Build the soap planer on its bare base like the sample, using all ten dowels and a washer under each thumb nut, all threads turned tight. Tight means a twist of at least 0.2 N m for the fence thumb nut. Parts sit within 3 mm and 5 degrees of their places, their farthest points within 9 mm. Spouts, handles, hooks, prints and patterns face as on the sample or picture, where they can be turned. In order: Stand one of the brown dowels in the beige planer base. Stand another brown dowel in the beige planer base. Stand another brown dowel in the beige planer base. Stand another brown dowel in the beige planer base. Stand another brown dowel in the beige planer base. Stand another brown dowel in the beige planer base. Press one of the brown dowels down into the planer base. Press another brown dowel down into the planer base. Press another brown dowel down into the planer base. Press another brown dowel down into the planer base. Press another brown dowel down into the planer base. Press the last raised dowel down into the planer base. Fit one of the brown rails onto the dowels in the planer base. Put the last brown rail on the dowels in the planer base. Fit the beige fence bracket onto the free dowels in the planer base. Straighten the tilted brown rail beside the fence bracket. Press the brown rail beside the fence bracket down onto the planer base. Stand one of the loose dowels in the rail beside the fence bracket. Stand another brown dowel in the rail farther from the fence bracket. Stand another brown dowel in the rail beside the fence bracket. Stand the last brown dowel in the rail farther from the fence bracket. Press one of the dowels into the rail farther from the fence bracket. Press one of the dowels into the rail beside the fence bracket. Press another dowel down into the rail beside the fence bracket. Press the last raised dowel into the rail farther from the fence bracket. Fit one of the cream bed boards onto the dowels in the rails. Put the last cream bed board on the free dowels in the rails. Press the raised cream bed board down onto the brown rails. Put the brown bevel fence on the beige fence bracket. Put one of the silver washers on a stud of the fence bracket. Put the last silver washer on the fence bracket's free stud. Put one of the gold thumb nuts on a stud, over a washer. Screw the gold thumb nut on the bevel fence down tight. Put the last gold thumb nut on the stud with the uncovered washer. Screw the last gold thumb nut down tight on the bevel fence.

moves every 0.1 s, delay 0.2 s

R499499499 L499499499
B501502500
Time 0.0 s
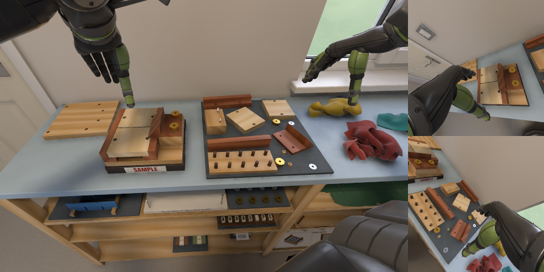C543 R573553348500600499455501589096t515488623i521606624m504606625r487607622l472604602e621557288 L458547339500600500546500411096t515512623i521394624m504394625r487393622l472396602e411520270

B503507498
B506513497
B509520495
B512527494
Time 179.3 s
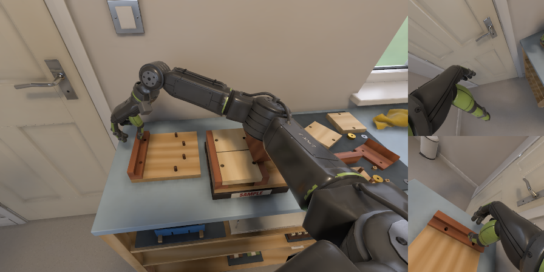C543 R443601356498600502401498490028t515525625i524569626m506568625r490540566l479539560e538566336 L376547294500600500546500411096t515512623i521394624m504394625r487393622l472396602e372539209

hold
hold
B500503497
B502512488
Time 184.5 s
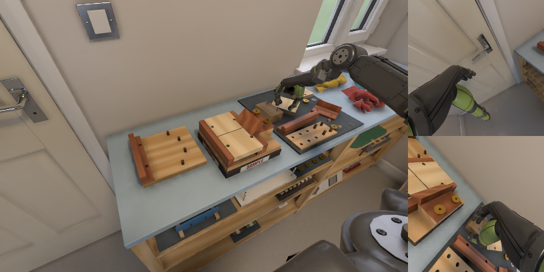C543 R579596394498600503436496577030t515524625i524570626m507569625r490540566l479539560e614555302 L376548295500600500546500411096t515512623i521394624m504394625r487393622l472396602e372539209

R538518509501508500500
R528516507501506500500
R518515504500504499500
R509512502
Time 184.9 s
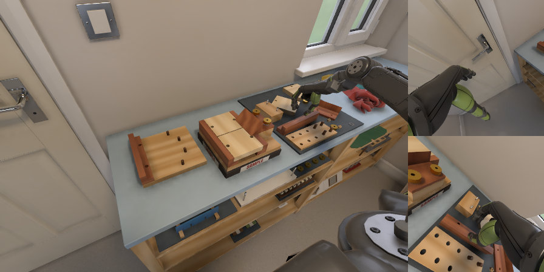C543 R598605399498600503446496584030t515524625i524570626m507569625r490540566l479539560e613556303 L376548295500600500546500411096t515512623i521394624m504394625r487393622l472396602e371539209

R502508500500501500500
hold
hold
hold
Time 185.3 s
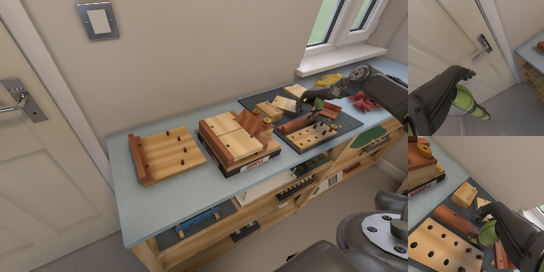C543 R601611400498600503449497586030t515524625i524570626m507569625r490540566l479539560e612558304 L376548295500600500546500411096t515512623i521394624m504394625r487393622l472396602e371539209

hold
hold
R498498499
R497498499
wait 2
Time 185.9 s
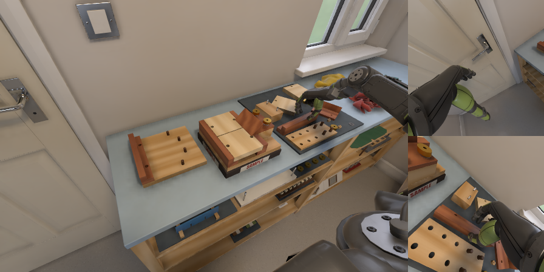C543 R600610400498600503449497586030t515524625i524570626m507569625r490540566l479539560e612557304 L376548295500600500546500411096t515512623i521394624m504394625r487393622l472396602e371539209

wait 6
R500500498
R500503498
R499506498
R499508498
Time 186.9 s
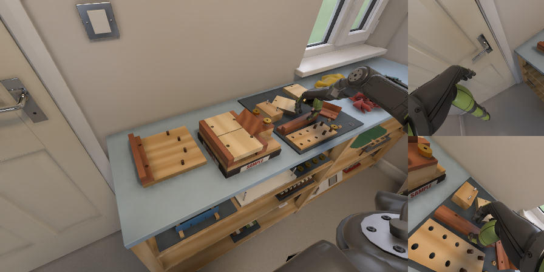C543 R600611399498600503449496586030t515524625i524570626m507569625r490540566l479539560e612557304 L376548295500600500546500411096t515512623i521394624m504394625r487393622l472396602e371539209

R499508499
R500507499
R500505499
R500503499
